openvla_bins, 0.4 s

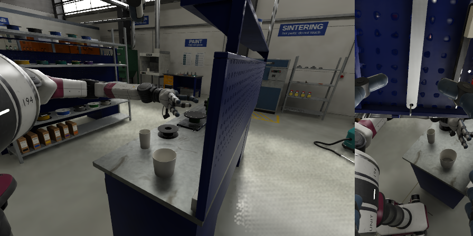R -116 -155 170, -27 35 89, 96 10 25, 126, tips 0 -75 145, 23 74 147, 0 74 147, -23 74 147. L 61 -59 618, 86 24 -44, 50 -28 82, 58, tips 0 37 135, 23 -102 129, 0 -39 140, -23 -102 129. Camera 542, 4 -94 -35

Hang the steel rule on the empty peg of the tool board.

128 128 128 128 128 128 255 128 128 128 128 128 128 128 128 128 128 128 128 109 123 138 128 128 128 232 128 151 132 128 128 128 128 109 128 128 128 128
